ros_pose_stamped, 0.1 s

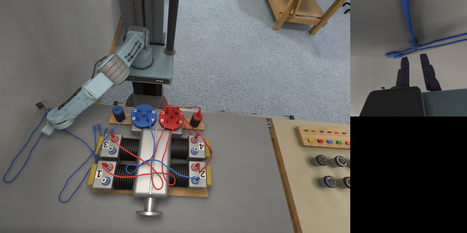R 538 -392 45, -22 -63 -74, 94 -33 0, 21. Base. Camera 900 171 883, -47 7 -88, -3 99 10
pose: {position: {x: 0.5385, y: -0.3918, z: 0.0451}, orientation: {x: 0.760, y: 0.542, z: -0.292, w: 0.206}}
gripper: {position: 0.0207}
base: {forward: 0.0000, left: 0.0000, turn_left: 0.000}

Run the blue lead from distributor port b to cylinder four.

pose: {position: {x: 0.5386, y: -0.3918, z: 0.0448}, orientation: {x: 0.761, y: 0.542, z: -0.291, w: 0.206}}
base: {forward: 0.0000, left: 0.0002, turn_left: 0.000}
